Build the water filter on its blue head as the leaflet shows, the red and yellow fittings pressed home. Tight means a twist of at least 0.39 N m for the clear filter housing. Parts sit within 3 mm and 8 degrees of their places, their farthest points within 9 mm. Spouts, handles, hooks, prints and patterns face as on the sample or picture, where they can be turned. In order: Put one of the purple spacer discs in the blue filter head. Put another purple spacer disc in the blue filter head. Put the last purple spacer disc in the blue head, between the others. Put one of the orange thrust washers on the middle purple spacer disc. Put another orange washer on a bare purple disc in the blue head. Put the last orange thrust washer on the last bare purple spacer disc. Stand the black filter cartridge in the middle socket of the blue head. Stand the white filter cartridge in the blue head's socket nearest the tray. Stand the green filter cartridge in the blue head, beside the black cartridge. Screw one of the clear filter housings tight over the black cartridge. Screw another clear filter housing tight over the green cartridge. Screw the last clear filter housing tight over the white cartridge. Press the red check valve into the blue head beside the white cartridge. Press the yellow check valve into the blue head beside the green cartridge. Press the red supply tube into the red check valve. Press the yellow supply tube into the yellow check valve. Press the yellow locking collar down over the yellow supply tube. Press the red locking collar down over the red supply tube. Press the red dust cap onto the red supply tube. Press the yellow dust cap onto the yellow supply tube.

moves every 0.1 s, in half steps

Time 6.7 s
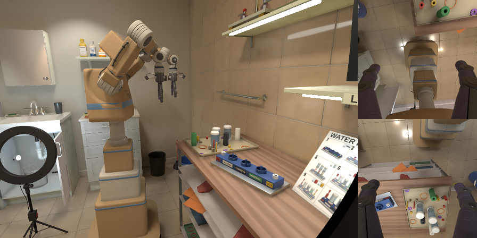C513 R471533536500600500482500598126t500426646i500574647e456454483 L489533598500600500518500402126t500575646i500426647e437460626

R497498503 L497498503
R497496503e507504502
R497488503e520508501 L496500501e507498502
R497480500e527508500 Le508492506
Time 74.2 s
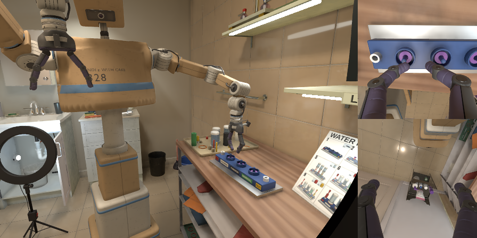C513 R412505398500600501586500551126t500426646i500574647e359432389 L569593484501600501543500410026t500522646i500479647e546500527

hold
hold
hold
hold
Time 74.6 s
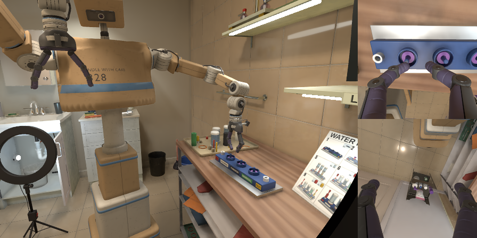C513 R412504400500600500586500552126t500426646i500574647e359432389 L569593485501600500543500410026t500522646i500479647e546500527

hold
L491496508500496500500t500509500i500491500
L485496516500490500500t500513500i500487500
L474498525500480500500
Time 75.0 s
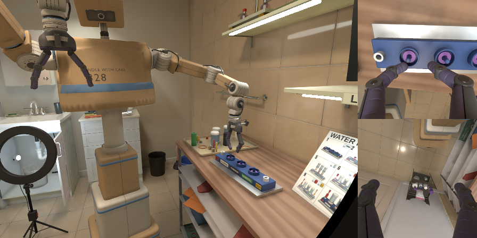C513 R412504400500600500586500552126t500426646i500574647e359432389 L568593486501600500546500411039t500529646i500473647e546500529

L467500535500472500500
L459500544500466500500
L456500550500462500500
L456500552498460501500
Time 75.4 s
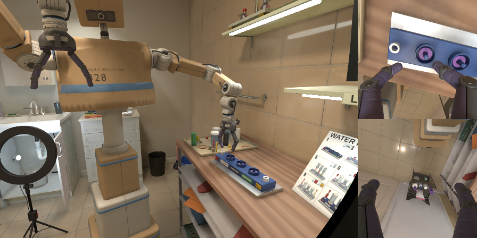C513 R412504400500600500586500552126t500426646i500574647e359432389 L561594494501600501564500423052t500535646i500466647e545497537

L456500552498460501500
L457500551500460500500
L458500553500460500500
L458500553498462501500
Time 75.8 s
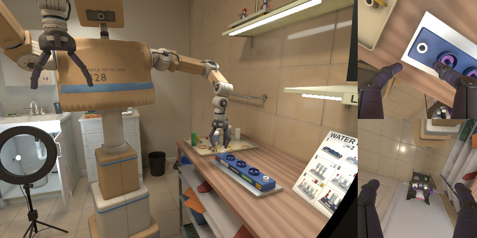C513 R412504400500600500586500552126t500426646i500574647e359432389 L552595504501600501583499445052t500535646i500466647e543491546

L458500555498460501500
L460502554500460500500
L461500553500462500500
L461500556498462501500
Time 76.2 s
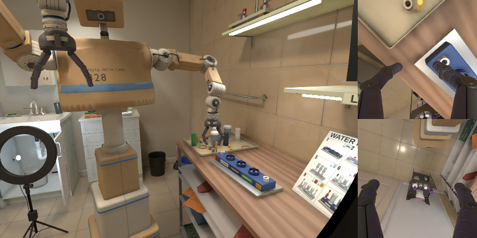C513 R412504400500600500586500552126t500426646i500574647e359432389 L544595515501600501595499470052t500535646i500466647e541484552

L462500557498460501500
L465500557500460500500
L468500557500460500500
L468500557500462500500
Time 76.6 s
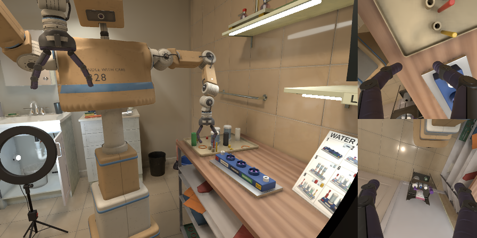C513 R412504400500600500586500552126t500426646i500574647e359432389 L538596527501600500600499498052t500535646i500466647e540478555

L469500559500462500500
L473500561500460500500
L476502561497462500500
L479502564497460500500
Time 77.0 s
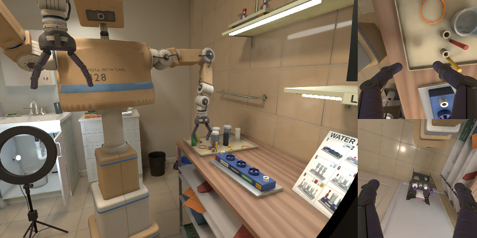C513 R412504400500600500586500552126t500426646i500574647e359432389 L533597538500600500597500523052t500535646i500466647e539473557

L487502564500462500500
L494504566500460500500
L500508564500462500500
L510512563500460500500
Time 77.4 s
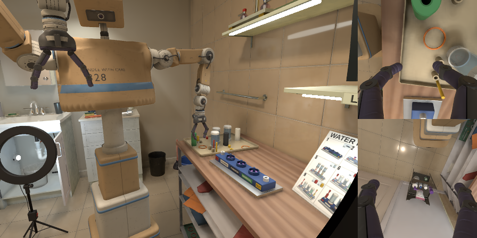C513 R412504400500600500586500552126t500426646i500574647e359432389 L531598552500600500586500551052t500535646i500466647e538472557

L518518556500462500500
L524532548500462500500
L525540537500468500500
L517540522500478500500
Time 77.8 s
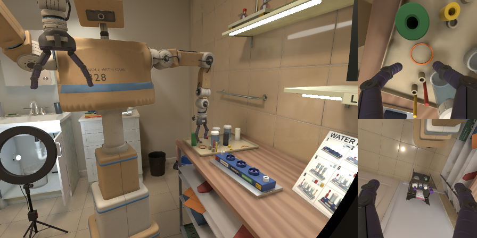C513 R412504400500600500586500552126t500426646i500574647e359432389 L536605562500600500570501572052t500535646i500466647e538479557

L505532509502490499500
L498518501
hold
hold
